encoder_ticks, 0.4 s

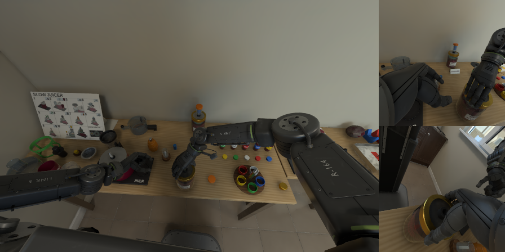R joints 80 9 -121 77 -46 46 89, 391 59 136, -2 2 -100, -68 74 3, 81, tips 14 -10 103, 18 94 102, 3 92 104, -10 89 102, -24 86 87. L joints 23 85 -73 130 -35 -18 156, 366 206 213, 12 -73 -67, -99 -16 0, 20, tips 12 -16 105, 12 -62 106, 6 -36 62, -8 -34 56, -18 -33 50. Torso joints 881. Camera 129 10 749, 66 8 -75, 12 -99 0
2954,2146,676,2929,1529,2573,3057,81,14,-10,103,18,94,102,3,92,104,-10,89,102,-24,86,87,2310,3012,1216,3526,1654,1847,3828,20,12,-16,105,12,-62,106,6,-36,62,-8,-34,56,-18,-33,50,881

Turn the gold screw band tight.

3116,2092,406,3158,1559,1989,3577,75,14,20,105,17,76,107,4,80,106,-11,83,103,-24,86,87,2310,3012,1217,3521,1647,1853,3837,20,12,-16,105,12,-62,106,6,-36,62,-8,-34,56,-18,-33,49,881
